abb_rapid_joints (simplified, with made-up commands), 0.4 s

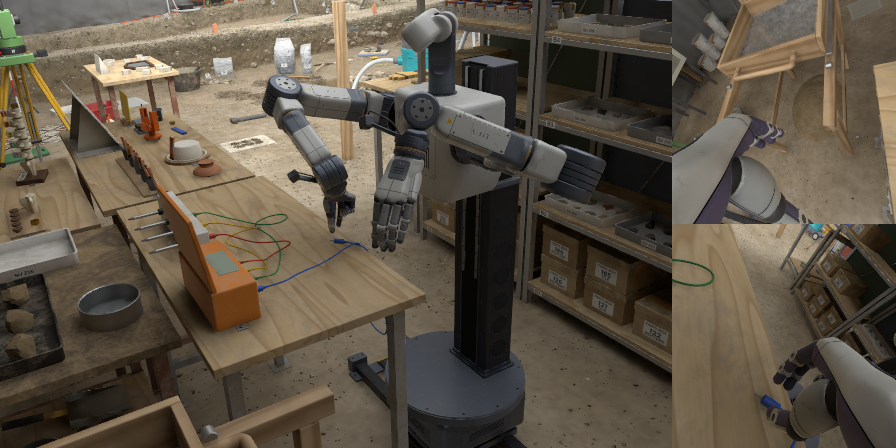R joints 107 11 -115 108 -58 95 41, 361 -76 860, 5 -5 -100, -67 -74 0, 25, tips 15 27 124, 23 67 126, 7 67 126, -10 40 66, -22 39 60. L joints 118 77 -90 109 81 -98 63, 482 414 1073, -8 -14 -99, -83 -53 15, 96, tips 15 12 123, 21 -106 124, 4 -106 125, -13 -107 122, -28 -104 102. Torso joints 597. Base. Camera 1077 1362 1600, -41 -81 -42, -88 48 -7
T_ROB_R: MoveAbsJ [106.9,10.6,-115.4,107.9,-57.8,95.0,40.8], v10, fine, tool0;
T_ROB_R: g_MoveTo 25.3;
T_ROB_R: Set_thumb [14.8,26.7,124.3];
T_ROB_R: Set_index [23.5,66.5,125.8];
T_ROB_R: Set_middle [6.5,67.4,125.8];
T_ROB_R: Set_ring [-9.9,39.9,65.8];
T_ROB_R: Set_little [-21.6,38.8,59.7];
T_ROB_L: MoveAbsJ [118.4,76.6,-89.6,108.9,80.8,-98.5,62.8], v10, fine, tool0;
T_ROB_L: g_MoveTo 96.0;
T_ROB_L: Set_thumb [15.0,12.0,123.1];
T_ROB_L: Set_index [21.1,-105.6,124.2];
T_ROB_L: Set_middle [4.0,-106.2,125.3];
T_ROB_L: Set_ring [-12.6,-106.9,121.5];
T_ROB_L: Set_little [-28.2,-104.4,102.2];
Set_torso [597.4];
Set_base [0.0,0.0,0.0];

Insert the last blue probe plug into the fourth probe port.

T_ROB_R: MoveAbsJ [105.4,9.0,-115.1,105.9,-56.4,93.5,44.4], v50, fine, tool0;
T_ROB_R: Set_thumb [14.9,26.6,124.3];
T_ROB_R: Set_middle [6.5,67.3,125.3];
T_ROB_R: Set_ring [-10.0,40.2,65.5];
T_ROB_R: Set_little [-21.4,38.7,59.7];
T_ROB_L: MoveAbsJ [118.4,76.6,-89.6,108.8,80.9,-98.5,62.8], v10, fine, tool0;
